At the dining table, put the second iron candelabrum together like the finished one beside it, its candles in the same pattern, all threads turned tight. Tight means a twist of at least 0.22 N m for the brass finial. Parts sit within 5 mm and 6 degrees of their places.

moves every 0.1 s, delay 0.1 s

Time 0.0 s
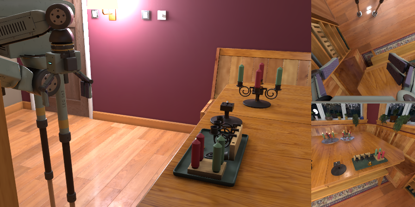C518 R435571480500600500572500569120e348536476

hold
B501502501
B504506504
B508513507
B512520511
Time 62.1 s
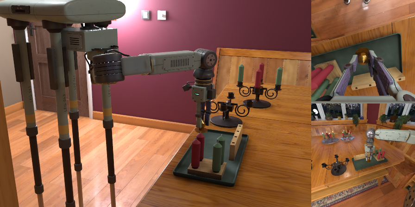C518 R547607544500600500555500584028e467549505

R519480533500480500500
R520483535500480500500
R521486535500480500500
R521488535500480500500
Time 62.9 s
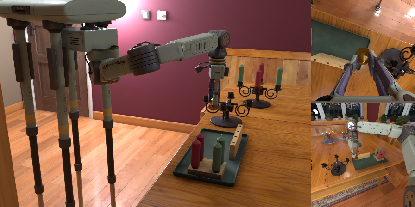C518 R564595573500600500499500600028e496546519

R522492536500480500500
R521493536500480499500
R521493538500480499500
R522495537500480500500
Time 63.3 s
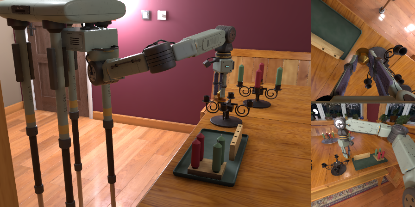C518 R574592590500600500467500594028e509546530

R522498537500481500500
R521502537500482499500
R518509531500488499500
R514515524500494499500
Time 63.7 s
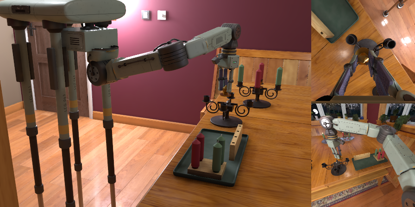C518 R582592604500600499446500584028e520548543

R508517513
R503515505
R500508500501500500500
hold
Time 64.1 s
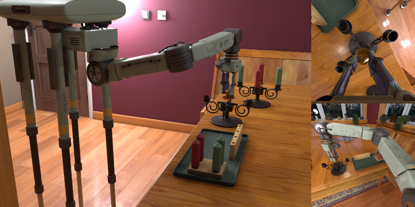C518 R585599609500600499444501583028e522551546

hold
hold
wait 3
R500501500
R500503500
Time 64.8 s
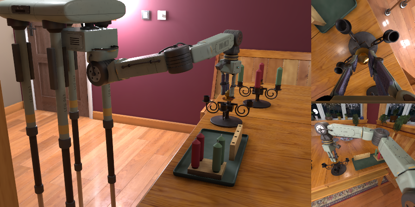C518 R585599609500600500444500583028e522551545

R500505500
R500505500
R500505500
R500503500
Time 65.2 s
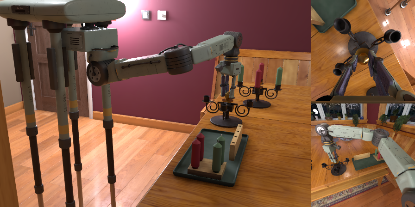C518 R585602609500600500444500583028e522552545

R500501500
hold
hold
R500500500500511500500
R500500500500524500500
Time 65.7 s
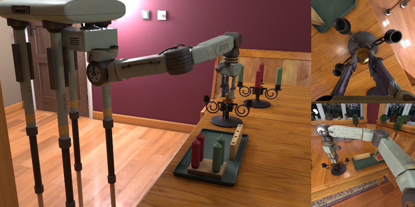C518 R585602609500600500449500586028e522552545

R500501500500541500500
R500501500500554500500
R500501500500561500500
R500501500500562500500
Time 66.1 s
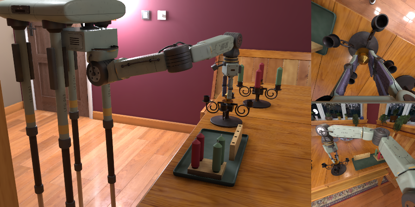C518 R585602609500600500526500596028e521549545

R500501500500562500500
R500501500500562500500
R500501500500562500500
R500501500500562500500
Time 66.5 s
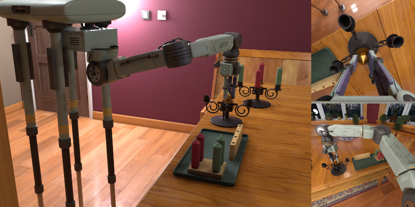C518 R585602609500600500592500539028e520545546

R500501500500562500500
R500501500500561500500e498493501
R500501500500563500500e500498501
R501501500500562500500
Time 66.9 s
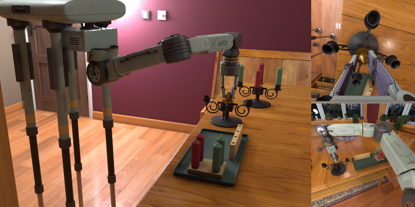C518 R585602609500600500594500465028e519542546

R501501500500563500500e500501500
R500501500500562500500e501503499
R500501500500561500500
R500501500500562500500e500500500
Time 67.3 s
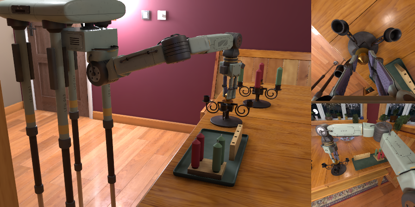C518 R585602609500600500531500405028e519541546

R500501499500562500500e501503500
R500501499500563500500
R500501500500562500500e501502500
R500501500500563500500
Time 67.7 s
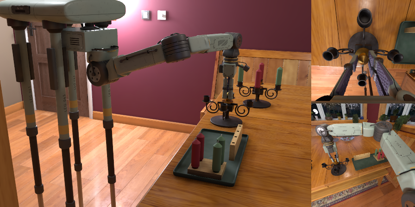C518 R585602609500600500436500423028e519542547

R500501500500563500500
R500501499500561500500e500502499
R500501499500563500500
R500501499500559500500e499498500
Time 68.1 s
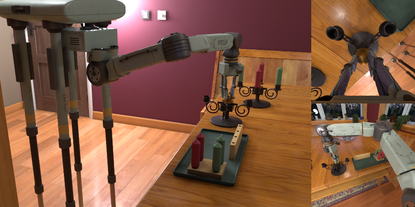C518 R585602609500600500401500489028e519541547

R500501500500549500500
R500501500500533500500
R500501500500518500500
hold
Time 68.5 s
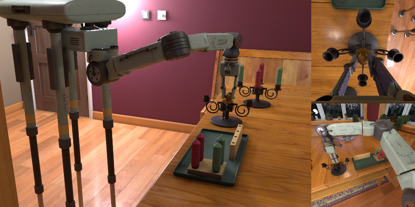C518 R585602609500600500409500541028e518539547

hold
hold
R500500500500500500500
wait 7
R500501500500500500511
R500501500500499500500
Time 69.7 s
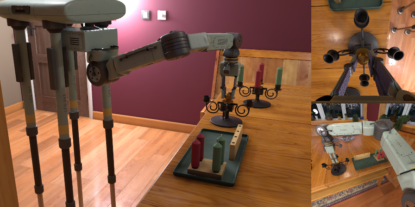C518 R585602609500600500409500542029e518539547

R500501500500490500500
R500500500500477500500
R500500500500460500500
R500500500500447500500
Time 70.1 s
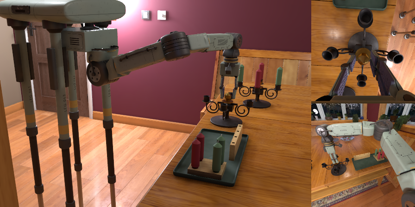C518 R585602609500600500401500511040e519541547

R500500499500440500500
R500500500500437500500
R500500500500438500500
R500500501500437500500
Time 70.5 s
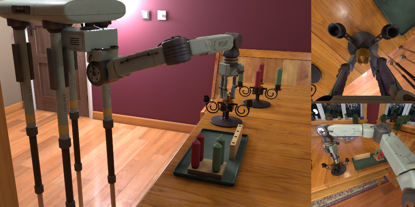C518 R585602609500600500428500430040e520545546

R500500500500439500500
R500500500500437500500
R500501500500437500500
R500500500500438500500
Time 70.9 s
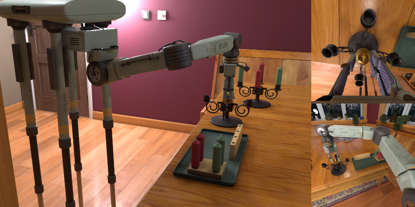C518 R585602608500600500509500400040e521549545

R500500500500439500500
R500500500500439500500
R500500500500437500500
R500500500500437500500
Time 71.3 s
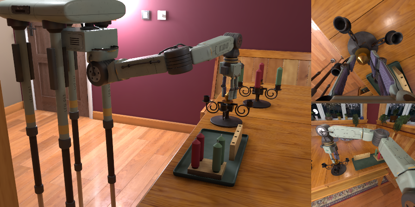C518 R585602608500600500583500444040e522553545

R500500500500439500500
R500500500500438500500
R500501500500438500500
R500500500500437500500
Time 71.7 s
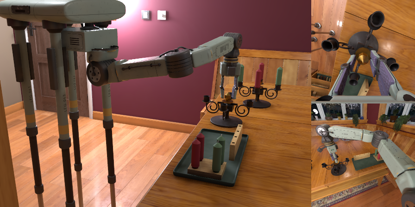C518 R585602608500600500596500529040e522556545

R500500500500438500500
R500500500500438500500
R500500500500439500500e502508501
R500500500500439500500
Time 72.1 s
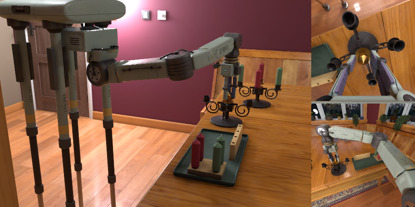C518 R585602608500600500538500593040e523558545

R500500500500438500500e499494500
R500500500500441500500
R500500500500452499500
R500501500500467500482
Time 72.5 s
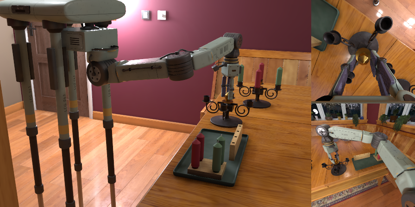C518 R585602609500600500465500594040e523557545

R500500499500482500500
R500499500500495500500
R500500500500511500500
R500500500500526500500
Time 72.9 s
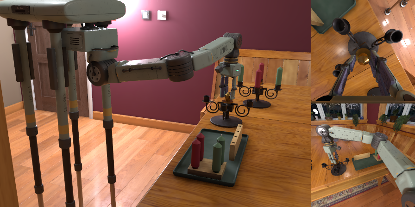C518 R585602608500600500450500587038e523557545

R500500500500542500500
R500500500500554500500
R501500500500561500500
R501500500500562500500
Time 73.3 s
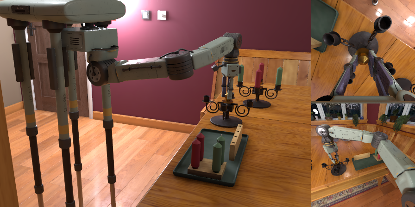C518 R585602609500600500519500598029e522555545

R501500500500562500500
R501500500500562500490
R501500500500562500500
R501500500500562500500
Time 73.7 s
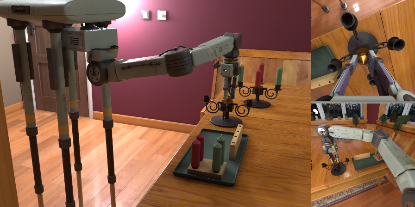C518 R585602609500600500582500557029e522552545

R501500500499563500500
R501500499499562500500
R501500499500562500500
R501500499500562500500
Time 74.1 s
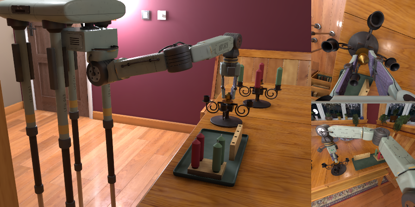C518 R585602609500600500596500472028e521548545

R501500499500563500500
R501500499500562500500
R501500499500563500500
R500500499500562500500
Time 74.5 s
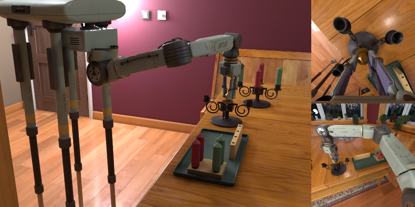C518 R585602609500600500538500408028e520544546

R500500499500562500500
R500500499500562500500e500500500
R500500499500562500500
R500500499500562500500e499498500
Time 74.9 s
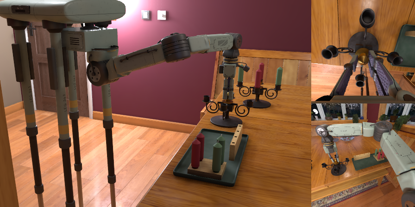C518 R585602609500600500452500412028e519542546

R500500500500562500500e500502499
R500500500500563500500
R500500500500562500500
R500500500500559500500
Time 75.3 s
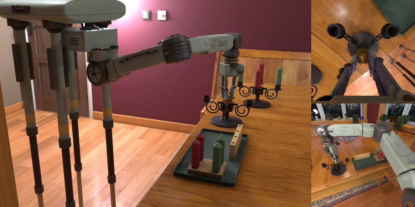C518 R585603609500600500400500493028e519540547

R500500499500549500500
R500500500500536500500
R500500500500519500500
hold
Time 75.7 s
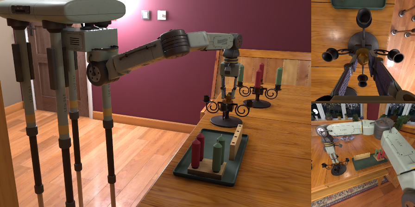C518 R585603609500600500410500544028e518537548

hold
hold
R500500500500500500511
R500500500500499500500
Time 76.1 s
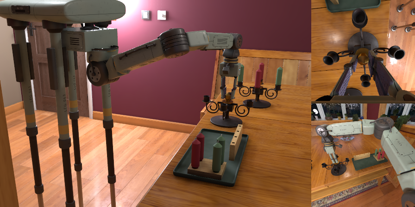C518 R585603609500600500411500546029e518537548

R500500500500489500500
R500500500500475500500
R500500500500458500500
R500500500500445500500
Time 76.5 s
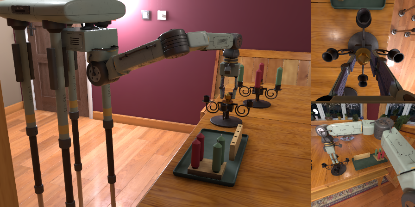C518 R585603609500600500403500523039e518539547

R500500500500440500500
R500500500500438500500
R500500500500438500500
R500500500500438500500
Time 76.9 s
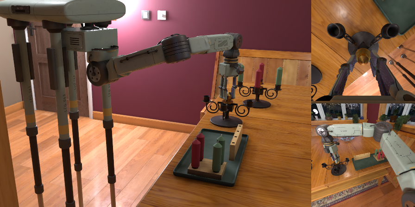C518 R585602609500600500426500433039e520544546

R500501500500438500500
R500500500500438500500
R500500500500438500500
R500500500500439500500
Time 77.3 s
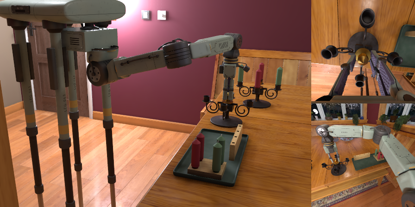C518 R585602608500600500505500400039e521548545

R500501500500437500500
R500500500500437500500e503513499
R500500500500438500500
R500500500500439500500
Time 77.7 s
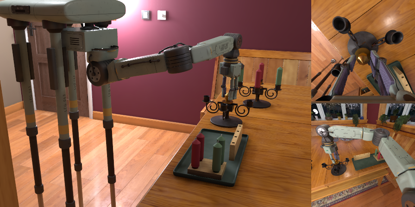C518 R585603608500600500581500441039e522553545

R500500500500437500500
R500500501500439500500
R500500500500438500500
R500500500500438500500
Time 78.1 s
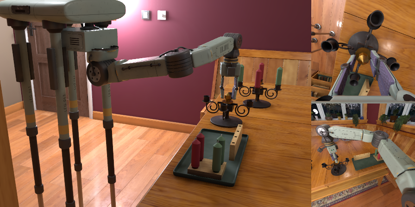C518 R585603609500600500599500515039e522556545

R500500500500439500500
R500500500500438500500
R500500500500438500500
R500500500500438500500
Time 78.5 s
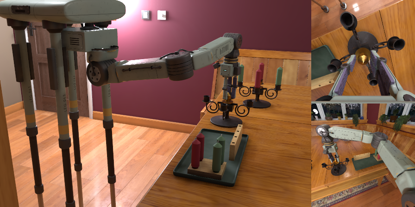C518 R585603608500600500551500586039e523558545

R500500500500437500500
R500500500500441500500
R500500500500451500500
R500500500500465500482
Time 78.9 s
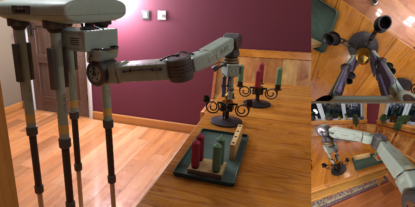C518 R585602609500600500467500595039e523559545

R500500500500481499500
R500501500500495499500
R500500500500511500500
R500500500500525501500
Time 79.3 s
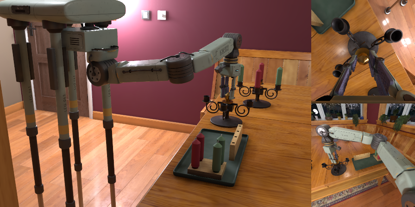C518 R585603609500600500451500587029e523559545

R500500500500542500500e500500500
R500500500500554500500
R500500500500561500490
R500500500500563500500
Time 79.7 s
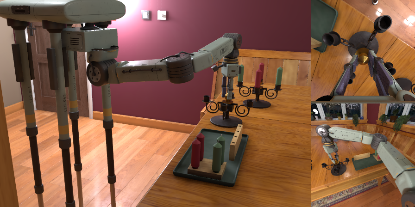C518 R585603609500600500519500598028e523558545

R500500500500563500500
R500500500500562500500
R500500500500562500500
R501500500500562500500
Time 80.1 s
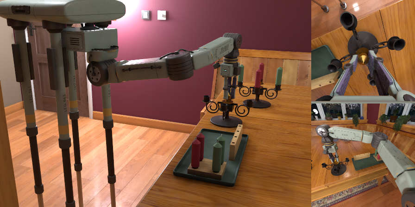C518 R585603609500600500588500547028e522556545

R501500500500563500500
R501500500500563500500
R501500500500561500500e498496499
R501500500500561500500
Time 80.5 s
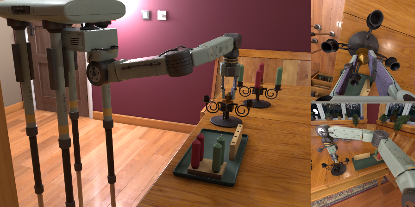C518 R585603609500600500596500471028e522553545

R501500500500562500500
R501500500500562499500
R501500499500562499500
R501500499500563500500
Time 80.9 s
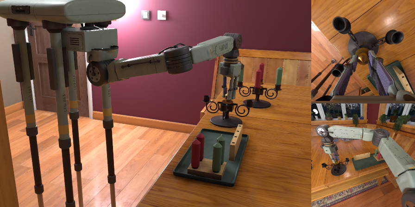C518 R585603609500600500538500407028e521550545

R501500499500563500500
R501501500500563500500
R501501499500562500500e498492501
R501501499500561500500
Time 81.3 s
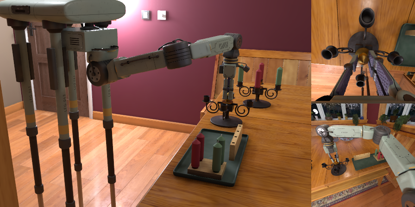C518 R585603609500600500441500419028e520546546

R500501499500561500500
R500501499500563500500
R500501499500563500500
R500501499500561500500
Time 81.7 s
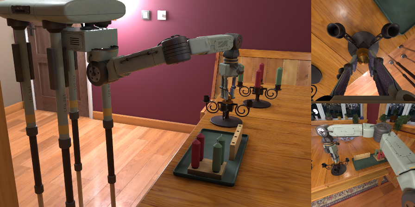C518 R585603609500600500401500483028e519541547

R500501499499548500500
R500500499499535500500
R500500499500519500500
R500500499500507500500
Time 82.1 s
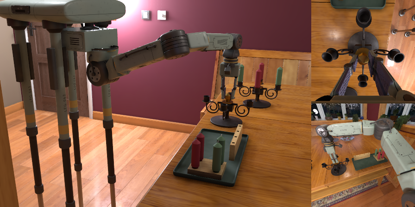C518 R585603609500600500410500544028e518537548

hold
hold
R500500500499500500512
R500500500499498500500
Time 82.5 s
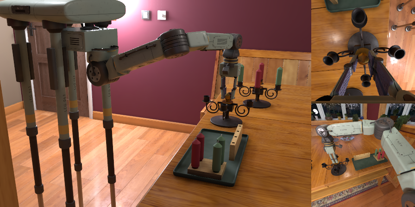C518 R585603609500600500412500547028e518537548

R500500500500488500500
R500500500500475500500e502510496
R500501500500458500500
R500501500500446500500
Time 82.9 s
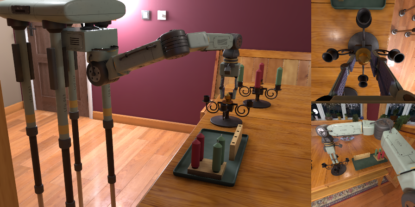C518 R585603608500600500401500514040e519540547

R500500500500440500500
R500500500500437500500
R500500500500438500500
R500500500500437500500
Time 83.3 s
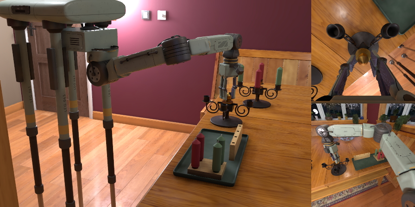C518 R585603608500600500426500433040e520545545

R500500500500438500500
R500500500499439500500
R500500500499438500500
R500500501500437500500
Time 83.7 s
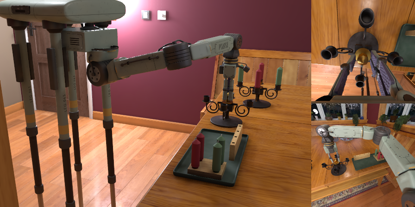C518 R585603608500600500493500400040e521549545

R500500501500437500500
R500500500500438500500
R500500500500438500500
R500500500500439500500
